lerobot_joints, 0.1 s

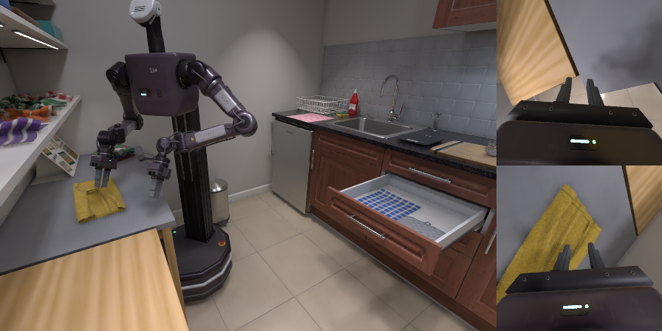R joints -27 19 -22 126 9 -64 -82, 386 -140 884, 51 9 -86, 84 19 51, 33. L joints 15 52 -76 124 30 -70 -26, 386 144 879, 58 5 -81, -79 -20 -58, 28. Torso joints 821. Base. Camera 1049 789 1356, -87 -31 -39, -33 94 -2
{"right_j1.pos": -27.2, "right_j2.pos": 19.4, "right_j3.pos": -21.7, "right_j4.pos": 126.1, "right_j5.pos": 9.5, "right_j6.pos": -63.9, "right_j7.pos": -82.1, "right_grip.pos": 30, "left_j1.pos": 15.0, "left_j2.pos": 51.7, "left_j3.pos": -75.7, "left_j4.pos": 123.9, "left_j5.pos": 30.4, "left_j6.pos": -70.3, "left_j7.pos": -25.9, "left_grip.pos": 26, "t1.pos": 820.7, "forward.pos": 0.0, "left.pos": 0.0, "turn_left.pos": 0.0}

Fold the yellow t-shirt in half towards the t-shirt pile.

{"right_j1.pos": -21.3, "right_j2.pos": 12.6, "right_j3.pos": -16.9, "right_j4.pos": 121.8, "right_j5.pos": -1.4, "right_j6.pos": -70.7, "right_j7.pos": -84.2, "right_grip.pos": 30, "left_j1.pos": 11.8, "left_j2.pos": 43.9, "left_j3.pos": -70.3, "left_j4.pos": 121.4, "left_j5.pos": 27.2, "left_j6.pos": -72.9, "left_j7.pos": -23.0, "left_grip.pos": 31, "t1.pos": 820.7, "forward.pos": 0.0, "left.pos": 0.0, "turn_left.pos": 0.0}
